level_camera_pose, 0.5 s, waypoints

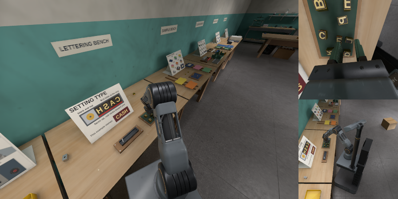R 33 653 569, 27 95 16, 87 -17 -47, 34. Base. Camera 732, 0 66 75, 100 0 0
R508663392527595516587483453034 B500500500

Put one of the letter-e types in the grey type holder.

R508664393504599513600495504034
